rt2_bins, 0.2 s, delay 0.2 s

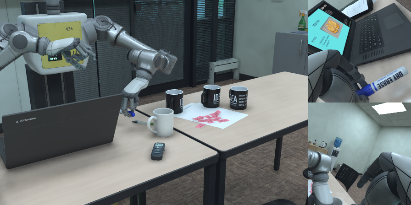R 607 -85 297, 18 62 -76, 56 57 60, 21, tips 14 25 134, 17 77 136, 7 47 81, -11 44 71. L 616 77 70, -7 -3 -100, -32 95 0, 12, tips 16 -35 134, 26 -63 136, 6 -63 134, -11 -43 67. Camera 1761 -590 551, -78 54 -32, 57 82 -2

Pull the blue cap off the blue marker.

0 127 139 127 123 109 137 202 128 128 128 128 128 128 128 128 128 128 128 128 137 129 144 121 151 144 255 128 128 128 128 128 128 128 128 128 128 128 126
